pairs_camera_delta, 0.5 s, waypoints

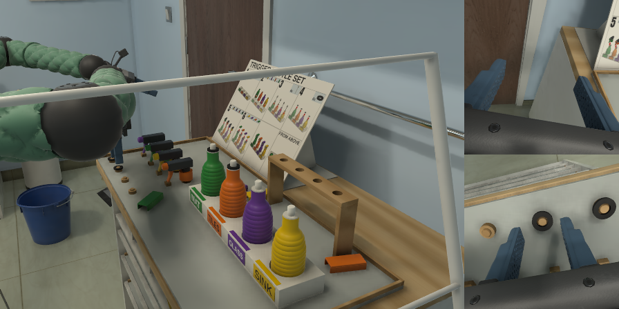R -320 5 1164, 0 93 38, -46 -33 82, 42. L -279 -227 1472, 89 29 36, 24 37 -90, 78. Base. Camera 498, 0 -93 -38

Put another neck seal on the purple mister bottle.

R: position x=+0 y=+24 z=+11 rotation rx=+0.2 ry=+1.0 rz=+0.0 | L: position x=+0 y=+0 z=+1 rotation rx=+0.1 ry=+0.0 rz=-0.1 | base forward=+0 left=+0 turn_left=+0.0
